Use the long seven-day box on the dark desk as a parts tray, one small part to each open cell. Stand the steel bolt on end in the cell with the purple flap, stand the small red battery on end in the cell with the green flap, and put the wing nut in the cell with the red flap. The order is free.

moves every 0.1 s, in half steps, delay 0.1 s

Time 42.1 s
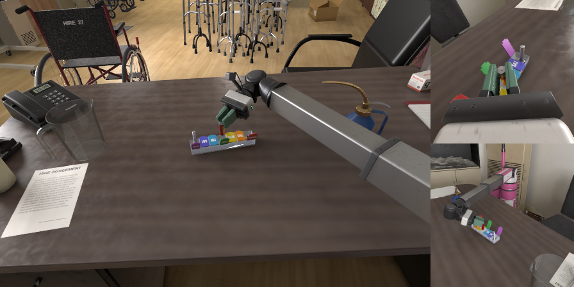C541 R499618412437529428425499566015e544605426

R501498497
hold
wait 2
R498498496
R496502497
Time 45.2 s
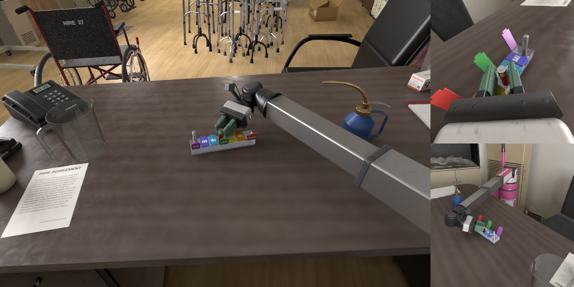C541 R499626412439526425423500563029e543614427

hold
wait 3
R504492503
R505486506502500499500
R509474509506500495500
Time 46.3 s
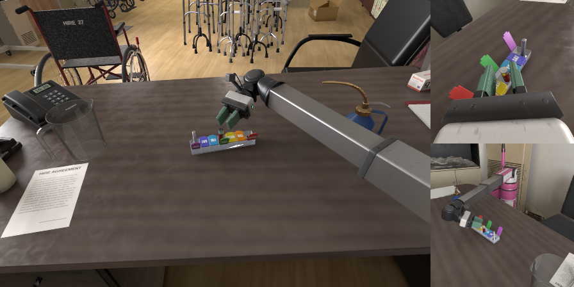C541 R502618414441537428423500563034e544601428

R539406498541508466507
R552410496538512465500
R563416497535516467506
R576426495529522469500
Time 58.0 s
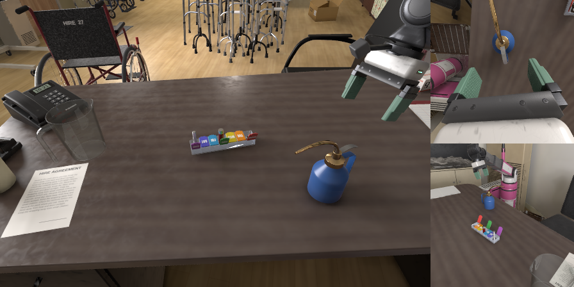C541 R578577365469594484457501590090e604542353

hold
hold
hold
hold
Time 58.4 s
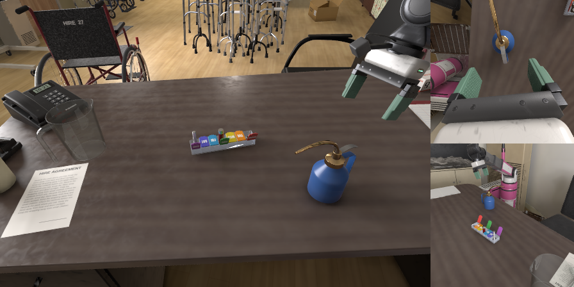C541 R578577365469594484457501590090e604542353

hold
R498496496
hold
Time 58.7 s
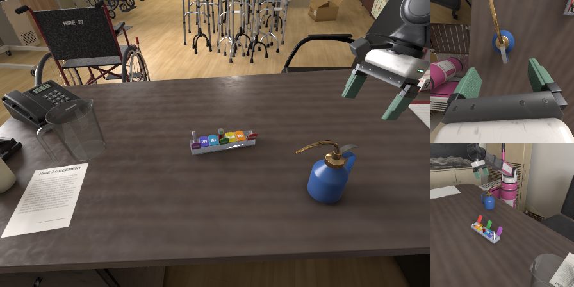C541 R578578365469594484457501590090e604542353

hold
hold
hold
hold
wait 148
done
